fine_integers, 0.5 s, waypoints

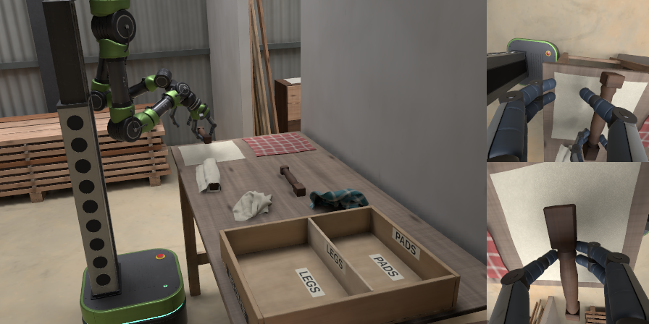R 416 -4 82, 12 0 -99, -99 1 -12, 24, tips 0 -23 145, 12 18 147, -12 19 146. L 336 143 116, 0 0 -100, 100 1 0, 36, tips 0 27 145, 12 -26 147, -12 -26 147. Base. Camera 103 -1969 685, 23 91 -35, 97 -26 -4
41589,-426,8199,-21512,21671,-1388,2423,0,-2299,14487,1152,1815,14650,-1151,1853,14628,33564,14333,11593,-22133,-22276,-50,3561,0,2680,14545,1151,-2579,14658,-1152,-2603,14656,0,0,0

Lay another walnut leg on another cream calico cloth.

41614,-565,7300,-21494,21660,-1350,980,0,-779,13957,1151,568,14253,-1152,481,14077,33593,14186,11609,-22127,-22266,-67,3557,0,2687,14540,1152,-2590,14652,-1151,-2614,14650,0,0,0
